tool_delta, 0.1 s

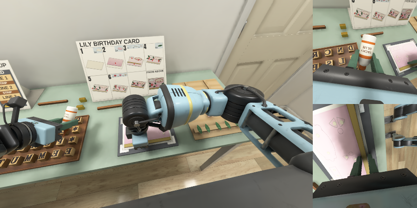R -58 465 196, 0 100 0, 18 0 -98, 19. L -322 370 235, 20 66 72, 96 0 -26, 33. Base. Head -10 49. Camera 479, 0 76 66, 100 0 0

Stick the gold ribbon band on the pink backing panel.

R501500499500500500509 L500500500500500500491 B500500500 E501500
